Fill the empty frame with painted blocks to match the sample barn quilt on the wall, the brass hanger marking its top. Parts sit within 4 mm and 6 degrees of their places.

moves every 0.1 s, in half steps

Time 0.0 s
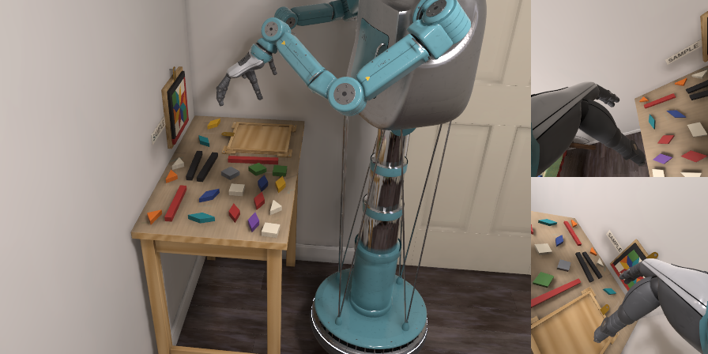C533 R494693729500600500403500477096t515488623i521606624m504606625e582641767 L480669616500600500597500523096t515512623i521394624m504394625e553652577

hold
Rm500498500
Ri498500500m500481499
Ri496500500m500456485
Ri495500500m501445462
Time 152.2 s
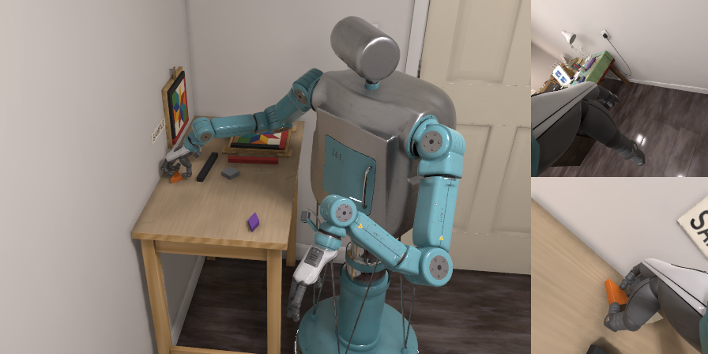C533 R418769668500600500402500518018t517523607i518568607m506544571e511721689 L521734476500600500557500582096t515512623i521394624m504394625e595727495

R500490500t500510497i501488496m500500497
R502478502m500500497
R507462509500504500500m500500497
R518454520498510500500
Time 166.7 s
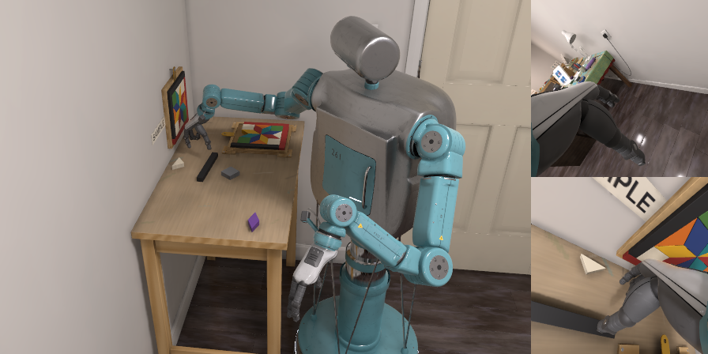C533 R432756701517598491413519545055t515499625i515594625m506544574e518712699 L521734476500600500557500582096t515512623i521394624m504394625e595727495

R433504434500466502500
R455504456500478502500
R475506475498488502500
R487504488498494502500
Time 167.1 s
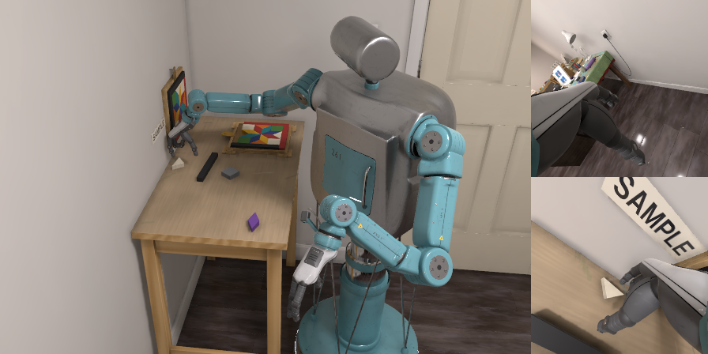C533 R422757690518598495406519527055t515499625i515594625m506544574e508710697 L521734476500600500557500582096t515512623i521394624m504394625e595727495

hold
R500500500500500500500
hold
hold
R500514502
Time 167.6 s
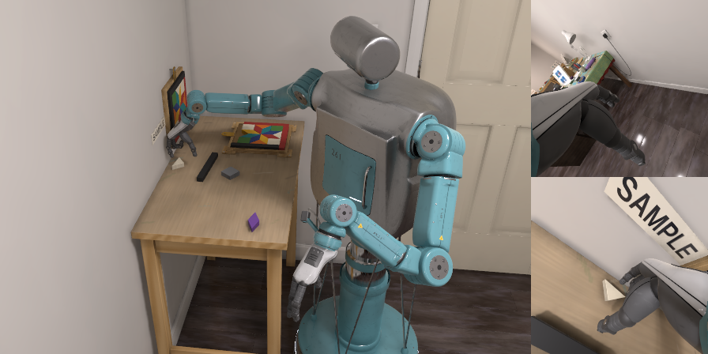C533 R421757690518598494405519526055t515499625i515594625m506544574e507710697 L521734476500600500557500582096t515512623i521394624m504394625e595727495

R500526502
R500528502
R500526500
R502522500
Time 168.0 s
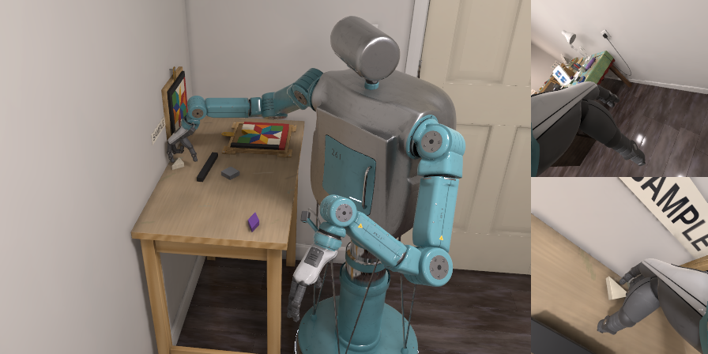C533 R421763690518598494406519527055t515499625i515594625m506544574e507711696 L521734476500600500557500582096t515512623i521394624m504394625e595727495

R506514499
R515506496
R523500495
R521500494
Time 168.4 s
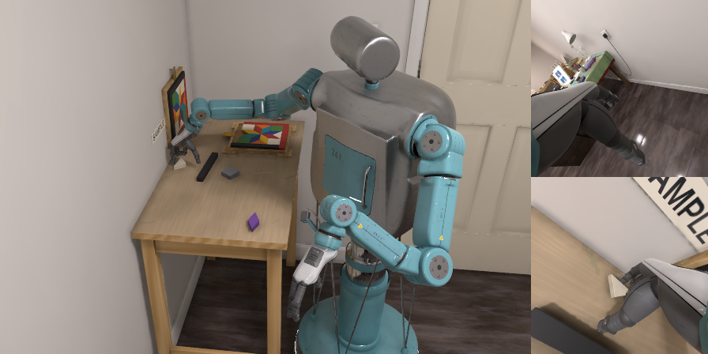C533 R425764689518598494405519527055t515499625i515594625m506544574e510713696 L521734476500600500557500582096t515512623i521394624m504394625e595727495

R517500496
R508500497
R504500498
hold
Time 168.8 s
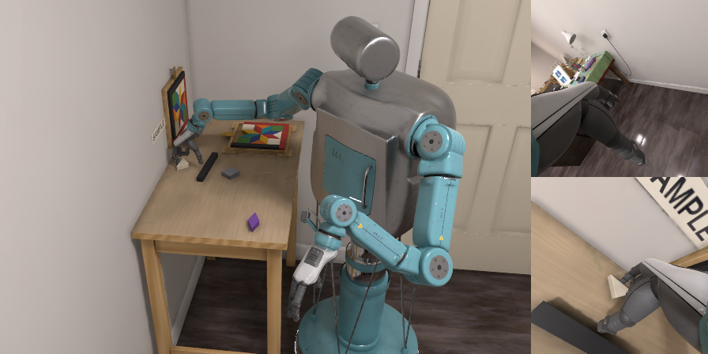C533 R426764689518598494405519527055t515499625i515594625m506544574e512714697 L521734476500600500557500582096t515512623i521394624m504394625e595727495

hold
hold
R498488502
R496476502
R498472500502500504500
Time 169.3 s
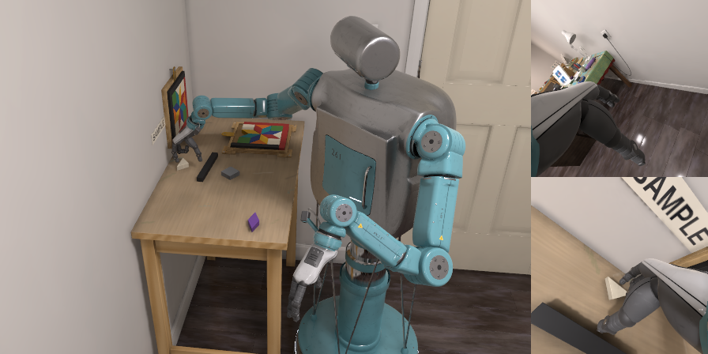C533 R426761689518598495405519527055t515499625i515594625m506544574e512713697 L521734476500600500557500582096t515512623i521394624m504394625e595727495

R500474500503500508500t500502500i500496500
R500474500505500513500t500505499i500490492
R498480502505498513500t500509493i500487485e515498508
R492498503503496512500t500511486i501488484
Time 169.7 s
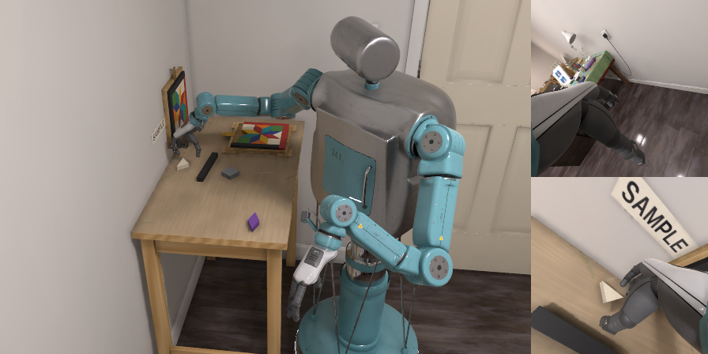C533 R425756689509600498404509526040t515507621i515581614m506544574e515713698 L521734476500600500557500582096t515512623i521394624m504394625e595727495

R485516504503494512500t500511484i500495492
R485526506503494512500i501497496
R487528505503496512500t500506494i500498498
R492526503503496508500t500502500i500499499m500500499
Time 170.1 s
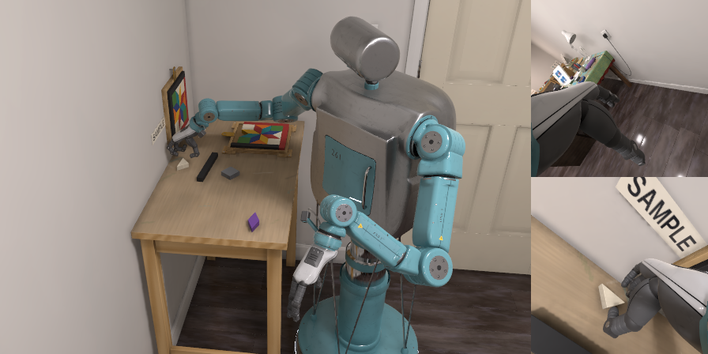C533 R422762690500600500403501523028t516517607i516576607m506544574e517715697 L521734476500600500557500582096t515512623i521394624m504394625e595727494

R496524502t500501499i500499500m499500500
R498516502t500502499i500497499m500500499
Rt501507498i501493498m500500498
Rt501501499i500501500m500500501
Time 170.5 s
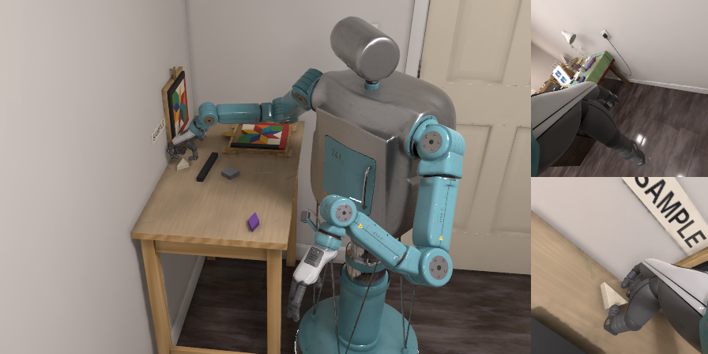C533 R421764691500600500402500522022t516521606i517572606m506544573e517716696 L521734476500600500557500582096t515512623i521394624m504394625e595727494

Ri499502501m500500501
Rt500497500i499504501
R502508500
R502516500498500498500t500501500i500499500
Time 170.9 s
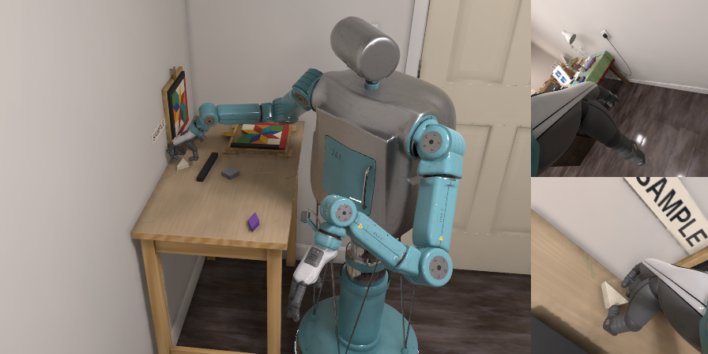C533 R422765691500600500402500522026t516519606i516576608m506544574e517716696 L521734476500600500557500582096t515512623i521394624m504394625e595727494

R500518500t500502500i501497499
R498516500t500501500i500498500
R500512500t501506500i501494500
R500508500t501509501i501493501
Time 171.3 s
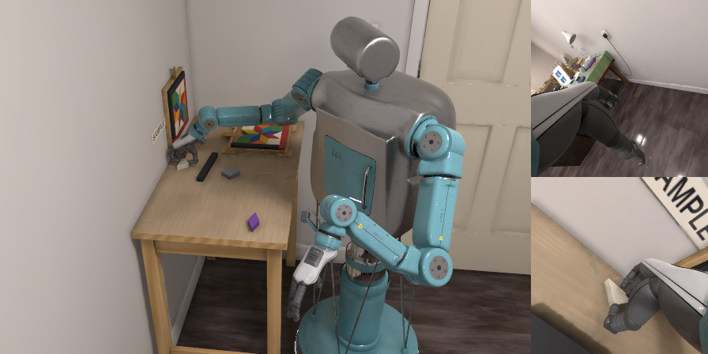C533 R421768691501600500402501522020t517522606i517571607m506544574e517717695 L521734476500600500557500582096t515512623i521394624m504394625e595727494

Rt500502499i500497499m500500499
Rt500497500i500499500m500500501
Rt500501498i500496498m500500499
Rt500506498i501492497m500500497
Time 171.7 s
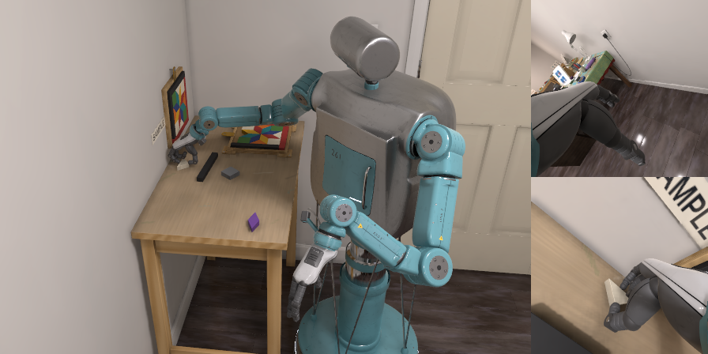C533 R421769691501600500402501522018t517523606i517568607m506544574e517717695 L521734476500600500557500582096t515512623i521394624m504394625e595727494

Rt501510497i502490496
R500494500m500500497
R500484500t501510497m500500497
R505470505m500500497
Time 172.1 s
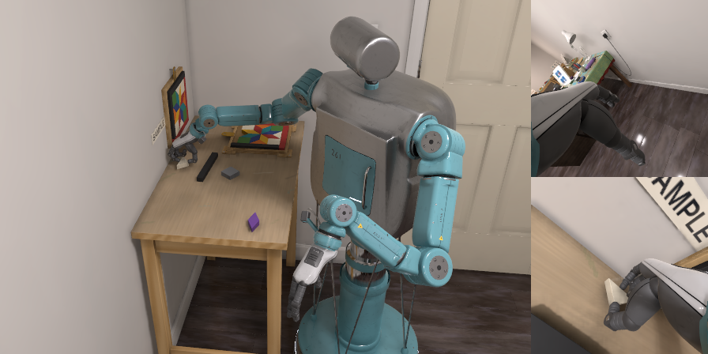C533 R421766691501600499402501522018t518523607i518568607m506544569e517717696 L521734476500600500557500582096t515512623i521394624m504394625e595727494

R512456514498500502500i501489496m500500497
R527454527
R545460546498498500500t500510496m500500497
R565472566498496500500
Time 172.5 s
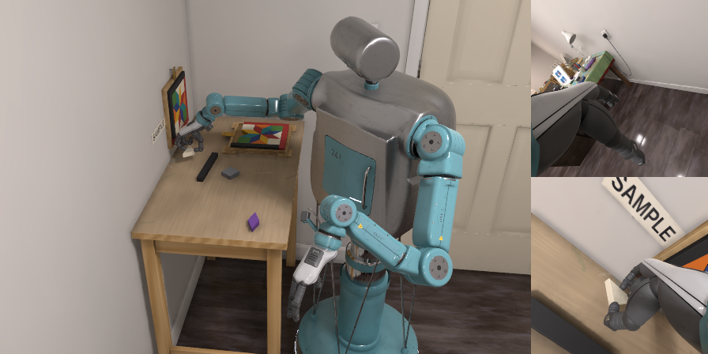C533 R429757698500600498402500521018t518523607i517568607m506544566e523714699 L521734476500600500557500582096t515512623i521394624m504394625e595727494

R583486582498496500500i502490496m500500497
R592496593498496500500
R593500598498496500500
R595502598500496498500t499510496m500501499
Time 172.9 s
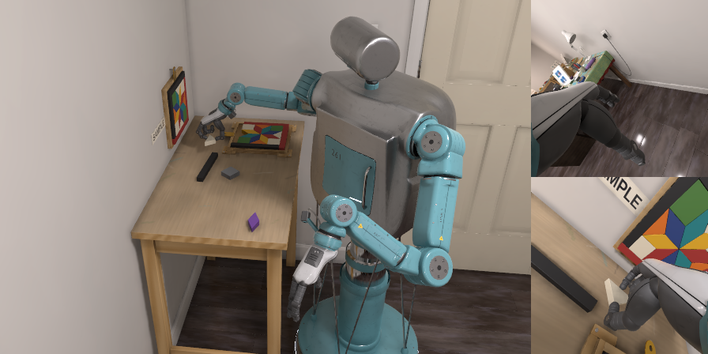C533 R448756718500600497402500518018t518523607i518568608m506544564e541711702 L521734476500600500557500582096t515512623i521394624m504394625e595727495

R595504596500496498500
R594506594500496500500
R592510593500496500500
R579512582500496500500
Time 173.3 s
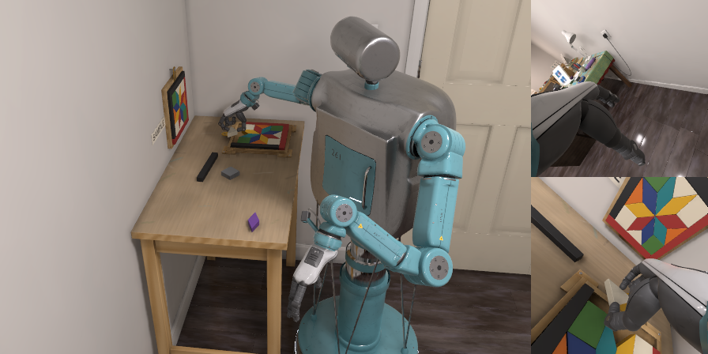C533 R469758738500600496401500515018t517523607i518568608m506545563e553708702 L521734476500600500557500582096t515512623i521394624m504394625e595727495

R561512564
R541512541502498498500
R523510523
R511508511
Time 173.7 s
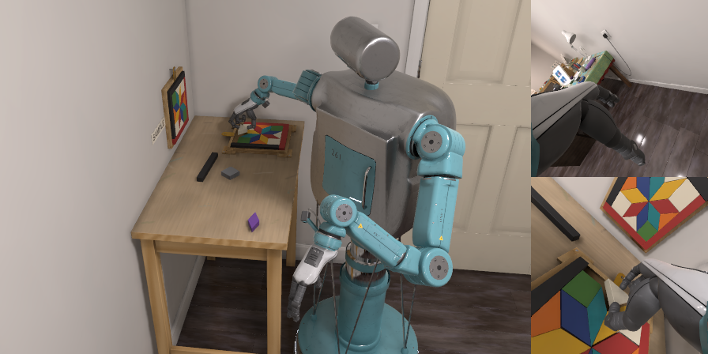C533 R476760746500600497401501513018t517523607i518568608m506545563e555707702 L521734476500600500557500582096t515512623i521394624m504394625e595727494

hold
hold
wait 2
R498502500
R498506500
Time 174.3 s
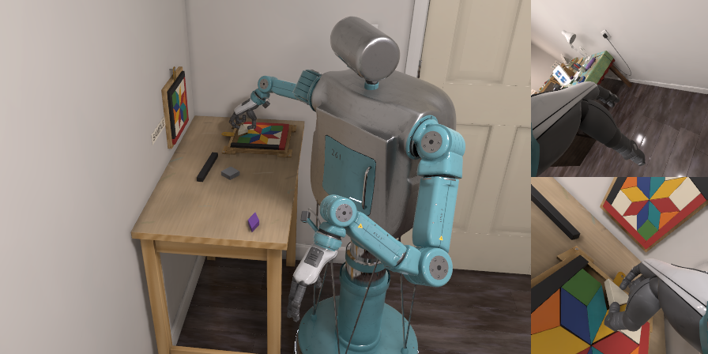C533 R476760747500600497401501513018t517523607i518568608m506545563e555707702 L521734476500600500557500582096t515512623i521394624m504394625e595727494

R498512500500500498500
R500516500
R502514500
R504512500
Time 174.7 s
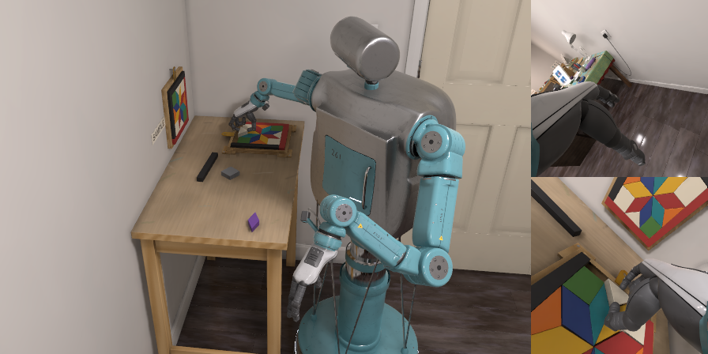C533 R476763746501600497401502513018t517523607i518568608m506545563e554708701 L521734476500600500557500582096t515512623i521394624m504394625e595727494

R504510500
R504508500t500508497i501492497
Rt500503499i500497499
R502502500t500499500i500501500
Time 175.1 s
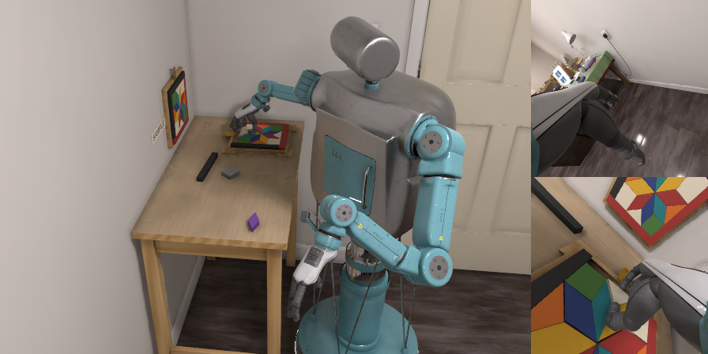C533 R477765747501600497401502513018t517523607i517568608m506545563e554709701 L521734476500600500557500582096t515512623i521394624m504394625e595727494

Rt500498500
Rt500497500i500502500
Rt500498500i500504500m500499503
Rm500499507
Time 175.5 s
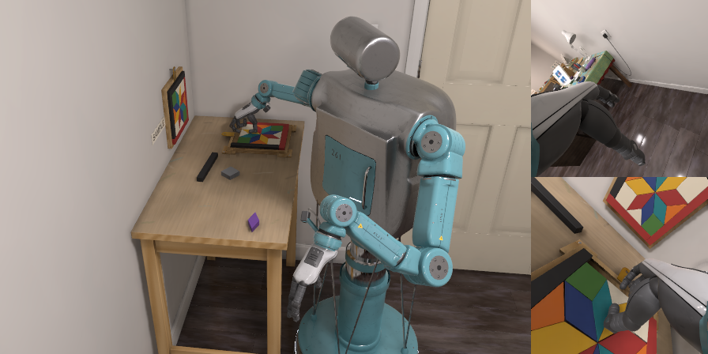C533 R477765747501600497401502513022t517521607i517570608m506544564e554709701 L521734476500600500557500582096t515512623i521394624m504394625e595727494

Rm500498507
R500492500i499500500m500500506
R498482498t500503499i500498500m500500505
R493472487502500502500t500504499i500497499
